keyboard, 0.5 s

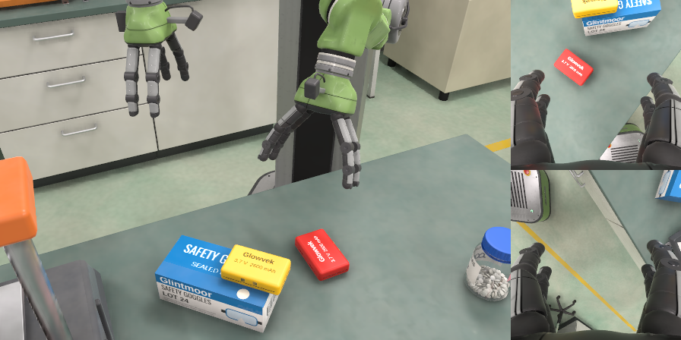R -167 391 742, 4 100 -7, -21 -6 -98, 126, tips 18 -74 147, 18 74 147, -18 74 147, -18 -74 147. L 84 465 618, -24 88 -42, -86 2 51, 126, tips 18 74 147, 18 -74 147, -18 -74 147, -18 74 147. Camera 601, 0 61 79, 100 1 0

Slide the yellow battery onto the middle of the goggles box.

L> a51 f5 s96 k8 q6 j5
